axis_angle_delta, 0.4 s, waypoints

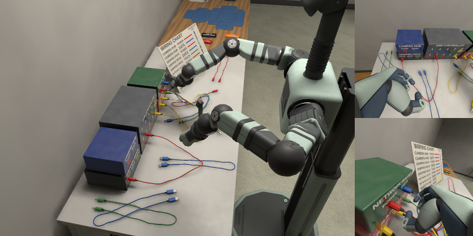R 673 -276 937, 57 -1 -82, -1 -100 0, 15, tips 14 21 91, 14 59 91, 5 37 61, -8 34 55. L 459 212 1076, -14 -72 -68, -82 -31 49, 12, tips 14 -22 90, 15 -57 92, 5 -37 62, -8 -34 55. Base. Camera 329 1032 1867, 17 -74 -65, -98 -22 -1

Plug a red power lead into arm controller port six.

right position: -6.8 3.1 2.4; rotation: -0.03 0.34 0.94 1.2; gripper: 1.4; thumb: 0.0 0.1 0.0; index: 0.0 -0.1 0.1; middle: 0.0 0.0 0.1; ring: 0.0 0.0 -0.1
left position: -1.8 -10.1 -7.5; rotation: 0.51 -0.64 -0.58 17.9; thumb: 0.0 0.0 0.0; index: 0.0 0.0 0.0; middle: 0.0 0.0 0.0; ring: 0.0 0.0 0.0
base: 0.0 0.0 0.0
